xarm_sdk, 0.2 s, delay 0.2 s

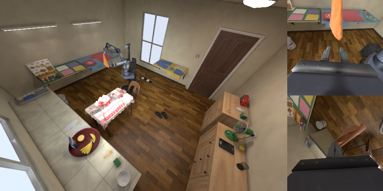R 545 -124 549, 53 9 -85, -85 2 -53, 2. L 426 128 367, 39 -77 -50, -89 -45 0, 30. Base. Camera 357 2323 1563, -26 -65 -71, -96 27 10
right.set_servo_cartesian([545.1, -123.9, 549.4, -148.0, 5.0, -88.0])
right.set_gripper_position(18)
left.set_servo_cartesian([426.1, 128.0, 366.7, 179.7, -60.2, -62.8])
left.set_gripper_position(234)
base.move(0.0, 0.0, 0.0)

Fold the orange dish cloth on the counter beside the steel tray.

right.set_servo_cartesian([544.5, -124.5, 549.8, -148.0, 5.0, -87.9])
right.set_gripper_position(0)
left.set_servo_cartesian([425.9, 127.6, 366.8, 179.8, -60.2, -62.9])
base.move(125.1, -2.9, 0.7)
